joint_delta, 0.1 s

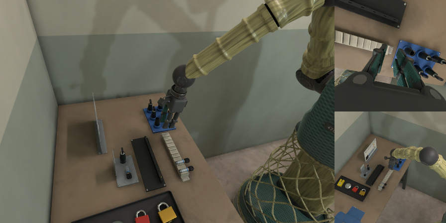R joints 139 -11 -23 106 39 -32 145, 757 -349 91, 16 -9 -98, -10 -99 7, 27. Torso joints 541. Base. Camera 1097 240 676, -39 -69 -61, -90 43 9

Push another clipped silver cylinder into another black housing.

R547526585583567684453500 B500500500
